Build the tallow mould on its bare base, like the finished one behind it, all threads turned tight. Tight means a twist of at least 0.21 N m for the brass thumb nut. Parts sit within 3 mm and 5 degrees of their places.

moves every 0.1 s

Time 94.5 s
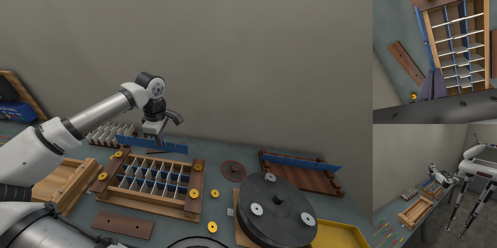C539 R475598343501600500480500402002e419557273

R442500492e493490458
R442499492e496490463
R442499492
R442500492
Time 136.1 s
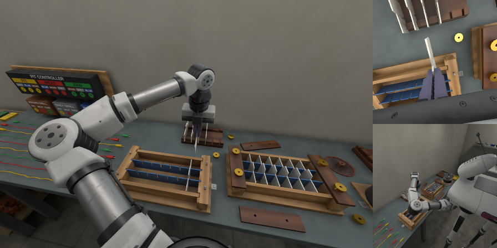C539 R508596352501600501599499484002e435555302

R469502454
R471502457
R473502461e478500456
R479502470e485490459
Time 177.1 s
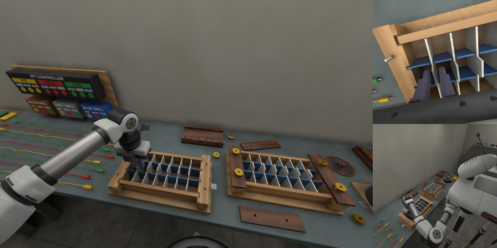C539 R453620335500600500599500484018e413569254

R500478500
R503467501
R509463504500498500500
R526473510500492500500
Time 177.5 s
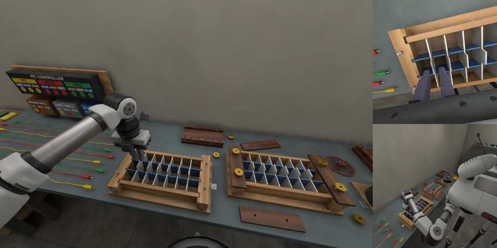C539 R455607336500600500599500486018e414563256

R542487516500487500500
R551497518500484500500e512481540
R553501517500484500500e514482541
R553502514500483500500e516484540
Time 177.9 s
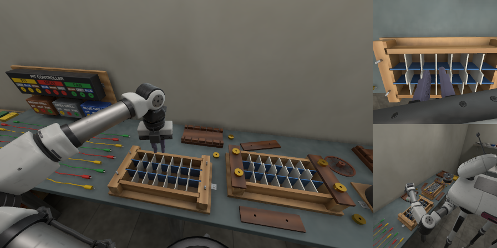C539 R476606343500600500600500508018e419556272

R554501512500483499500e519485540
R555501508500482499500
R555501505500481500500
R555501500501481500500e521500539
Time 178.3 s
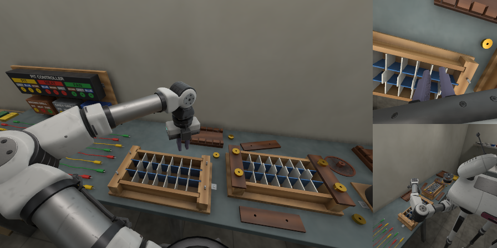C539 R499606346499600499594501534018e428549288

R553501497501481500500e522503537
R552502493500481499500e523499533
R550501489500481499500e525503533
R549501484500481499500e525502530
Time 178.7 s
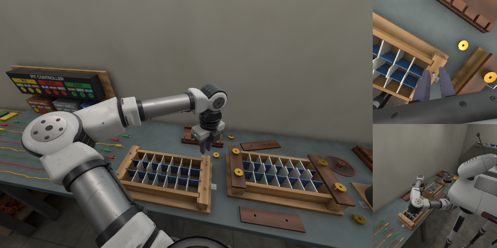C539 R518607344500600500583500555018e438550303

R548501481500480500500e527496527
R546501476500480500500e528500527
R545501472500481500500e529500525
R543501468500481499500e530502524
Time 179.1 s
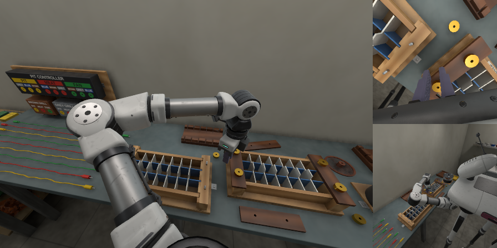C539 R537607334500600500565500576018e450549314

R542501465500481499500e533502524
R539501461500482500500e534499522
R537502459500482500500e537502522
R535501456500482500500e539502520
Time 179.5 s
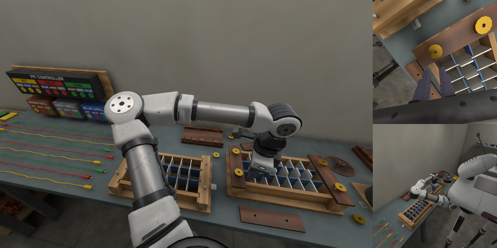C539 R556608316500600500540500592018e465549324

R532501456500483499500e541506519
R528501457500485500500e540501515
R524501460500486500500e538494510
R519501468499489500500e531498508
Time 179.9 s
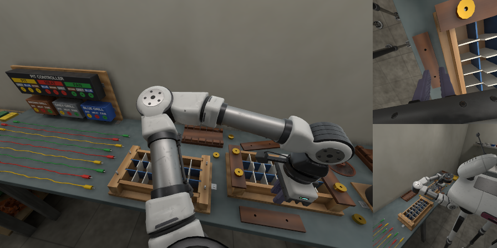C539 R567608299499600501520500598018e482549330

R513500478499492499500e523508508
R507501489e513509505
R502500496500499500500e505506503
Re501502501
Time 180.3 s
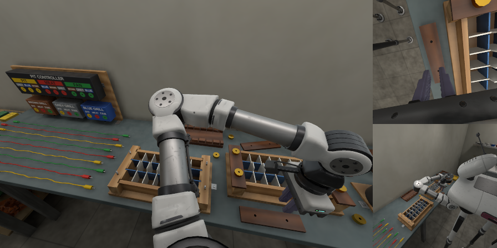C539 R570608294500600500515500599018e488551332

hold
R500502501500500500539
R500510501
R500519500
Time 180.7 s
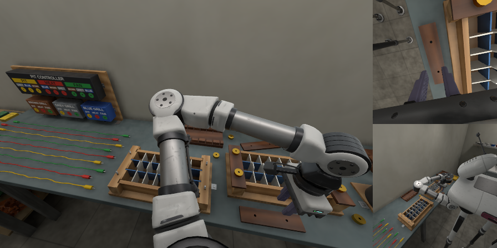C539 R570611295500600500515500599035e488552333

R500529500
R500536500
R499538500
R499535500
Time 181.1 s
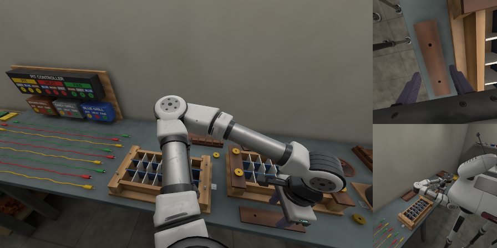C539 R570624294499600500515500599057e489557334

R500528501
R500522500
R500518500
R500514500
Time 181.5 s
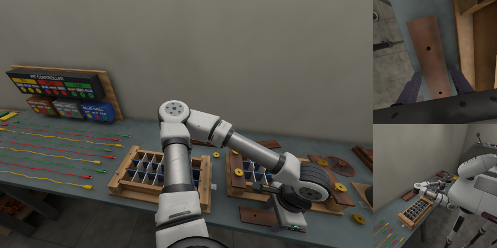C539 R570635294500600500515500599057e491562336

R500508500
hold
hold
R500500500
R500500500500500499460
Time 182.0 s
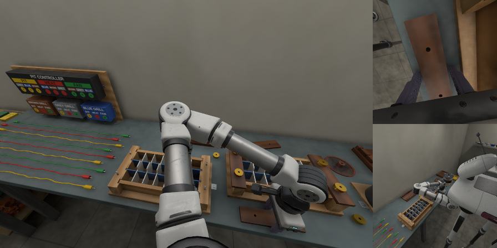C539 R570636294500600500515500599057e491563336

R500500500500500499460
R500500500500500500460
hold
R500500500500500500460
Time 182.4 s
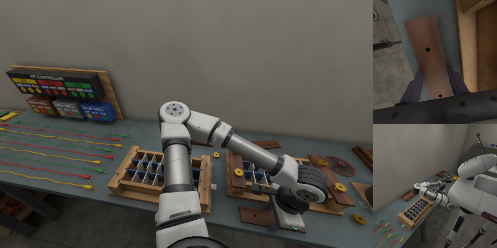C539 R570636294500600500515500599047e491563336

R500500500500500500490
R500500500500500500490
R500500500500500500490
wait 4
R500490500
R500478500
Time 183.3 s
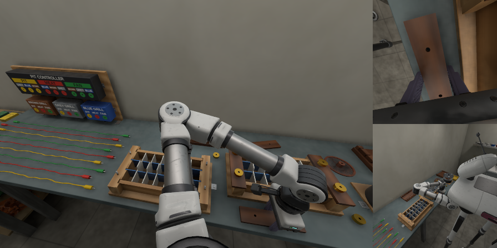C539 R570635294500600500515500599047e490562336

R500465500
R500457501
R499450501500499500500
R497449504500498500500e491481492
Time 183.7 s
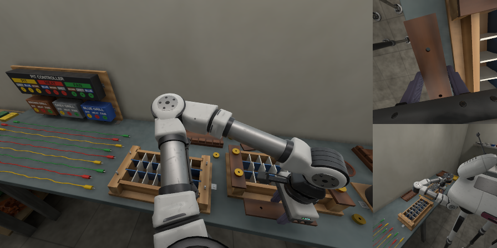C539 R569618295501600500514500599047e488554333

R489459518500494500500e480489491
R481474533500490501500
R474488543500486500500
R471496546500485500500
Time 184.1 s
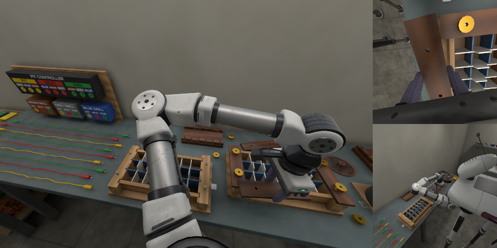C539 R562605306500600500502500600047e475552329

R468500546500484500500
R465502545500483501500
R462502542500482500500
R461501539501482500500
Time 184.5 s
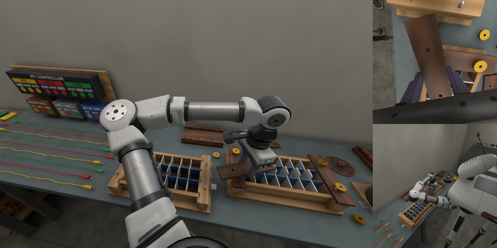C539 R550605323500600499481501598047e458555322

R458501536501482500500
R456501533500481501500
R454501528500481501500
R453501524500481501500
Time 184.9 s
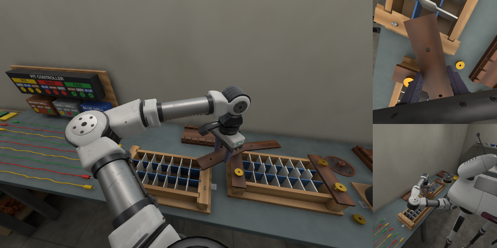C539 R530606338500600499452501588047e444557312

R451501520501481500500e470508472
R450500516500481500500e471507470
R448501511500481500500
R446501507500481501500
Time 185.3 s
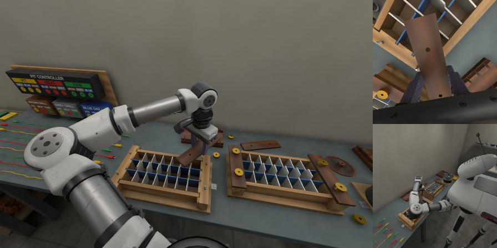C539 R509606345501600500430501571047e432559300

R445501503500481501500
R445500499500481500500
R445501495500482500500
R445501491500483500500
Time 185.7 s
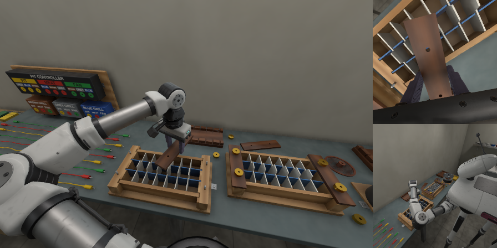C539 R486607345501600500413501550047e422560283

R446501487500483501500
R448500485500483501500
R451500484500485500500
R455501484500487500500
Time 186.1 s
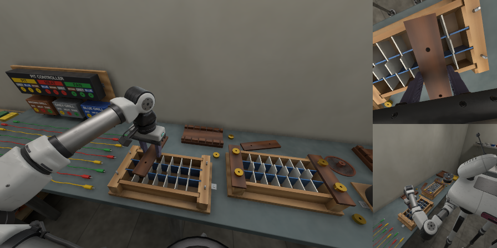C539 R464607339501600500404501528047e416562264

R465501487500490500500
R476500491500493501500e497505482
R488500495
R496500498
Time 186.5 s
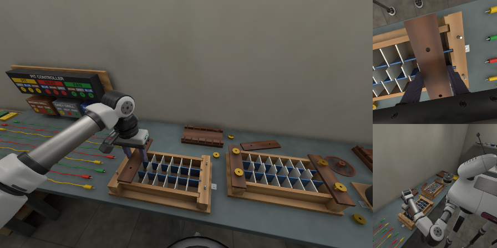C539 R453607335500600500401500517047e414564255

hold
hold
R490501502
R479502504
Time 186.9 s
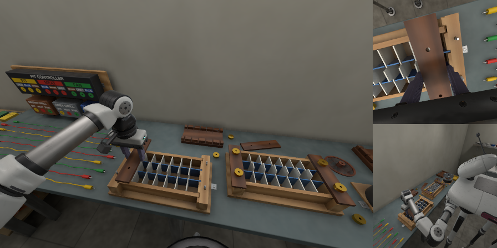C539 R450608335500600500402500517047e414564255

R471503505
R470503505
R473506504
R479509504
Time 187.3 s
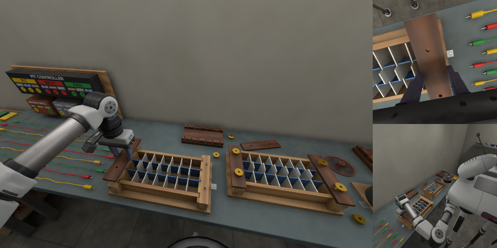C539 R439610337500600500402500517047e414566252

R488511502
R496511501
R500509500
R501507500
